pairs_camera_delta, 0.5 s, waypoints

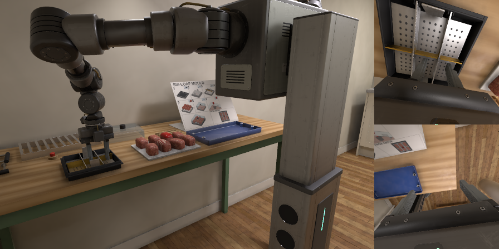R 425 -280 1345, 2 97 25, 80 -16 58, 110. L -325 124 836, 2 97 26, 83 -16 53, 46. Base. Camera 1237, -2 -97 -25

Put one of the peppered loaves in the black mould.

R: position x=+0 y=+0 z=+0 | L: position x=+10 y=-40 z=-3 rotation rx=+0.0 ry=-0.5 rz=-0.1
